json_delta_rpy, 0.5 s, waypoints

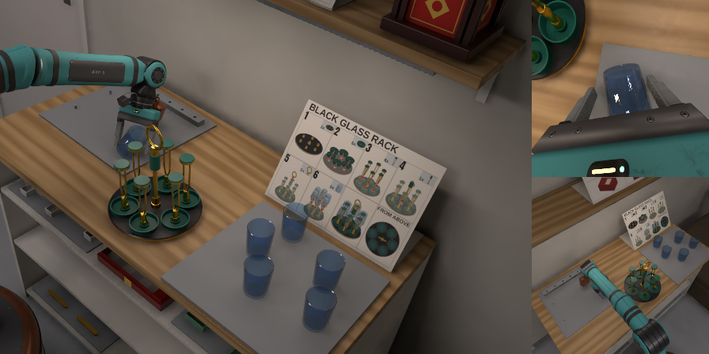R 646 -247 39, -49 -7 -87, -13 99 0, 88. Base. Camera -449 -1083 1064, 73 27 -63, 43 -90 11

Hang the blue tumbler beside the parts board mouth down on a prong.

{"arm": {"position": {"x": -3.6, "y": -0.9, "z": -0.4}, "rotation": {"roll": 4.5, "pitch": -31.7, "yaw": -1.3}}, "base": {"forward": 0.0, "left": -0.1, "turn_left": 0.0}}
